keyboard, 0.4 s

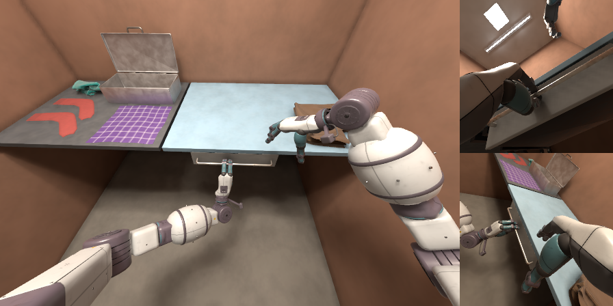R 210 435 405, 0 100 1, -68 -1 73, 119, tips 21 -14 152, 30 130 154, 5 130 155. L -10 645 497, 5 -6 100, 0 100 6, 0, tips 22 -57 150, 31 -67 152, 6 -61 152. Base. Head 3 49. Camera 1406, 0 75 66, 100 0 0

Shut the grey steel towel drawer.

R> x1 L> f1 w9
